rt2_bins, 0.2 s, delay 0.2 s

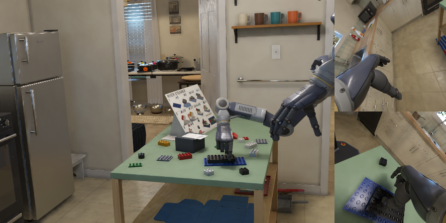R 466 -330 848, -2 0 -100, 10 100 0, 44, tips 15 6 120, 15 87 121, 6 43 74, -10 41 66, -21 39 59. L 413 377 1136, 0 0 -100, -100 0 0, 96, tips 15 12 123, 21 -106 124, 4 -106 125, -13 -107 122, -28 -104 102. Base. Camera 777 1395 1426, -2 -98 -20, -100 3 -5

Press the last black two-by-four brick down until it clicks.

0 128 130 126 128 128 128 138 128 128 128 128 128 128 128 128 128 128 128 128 128 128 128 128 128 128 128 128 128 0 128 128 128 128 128 128 128 128 128 128 128 128 128 128 128 128 128 128
